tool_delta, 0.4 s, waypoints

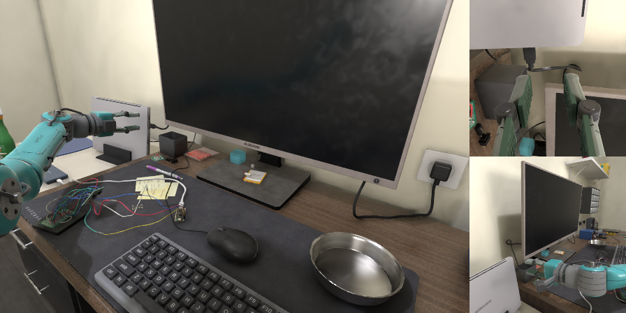R -329 262 891, 60 13 79, 6 -99 12, 31. Camera 387, 1 39 92, 100 -3 0

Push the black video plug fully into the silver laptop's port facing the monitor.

done
